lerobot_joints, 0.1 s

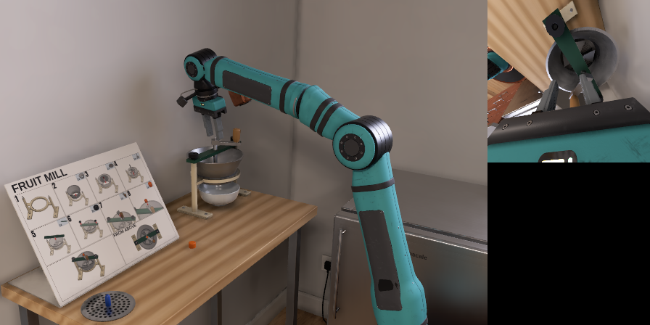R joints 29 12 68 -12 102 100, 644 -379 251, -14 -15 -98, 74 -67 0, 42. Camera 319 1207 689, 14 -94 -31, -99 -15 1
{"j1.pos": 29.4, "j2.pos": 12.0, "j3.pos": 67.7, "j4.pos": -11.7, "j5.pos": 102.4, "j6.pos": 100.2, "grip.pos": 38}

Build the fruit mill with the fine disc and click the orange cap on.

{"j1.pos": 25.3, "j2.pos": 8.5, "j3.pos": 73.4, "j4.pos": -16.4, "j5.pos": 98.8, "j6.pos": 93.2, "grip.pos": 38}
